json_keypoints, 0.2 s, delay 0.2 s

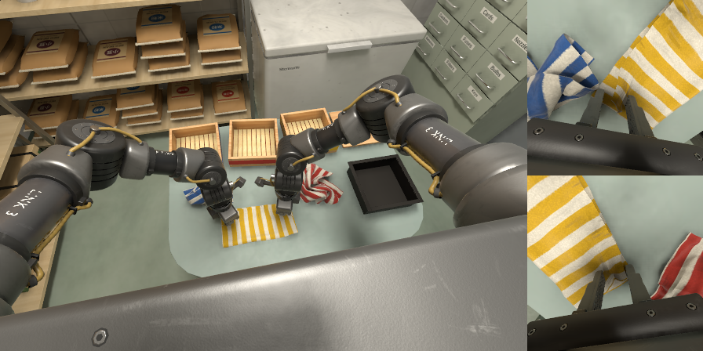R 415 -136 22, 0 0 -100, 95 -31 0, 34. L 416 59 23, 0 -1 -100, -90 -43 0, 34. Camera 115 -12 809, 48 -9 -87, -18 -98 0
{"right": {"points": [415.3, -136.2, 141.7, 389.3, -128.1, 21.8, 440.3, -144.7, 21.6]}, "left": {"points": [415.7, 59.3, 142.7, 391.3, 47.1, 22.8, 440.4, 70.3, 22.7]}}

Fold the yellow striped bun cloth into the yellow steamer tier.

{"right": {"points": [415.7, -136.5, 169.4, 388.7, -127.1, 49.4, 441.9, -146.2, 49.3]}, "left": {"points": [415.4, 59.1, 170.2, 390.9, 46.9, 50.2, 440.1, 70.1, 50.1]}}
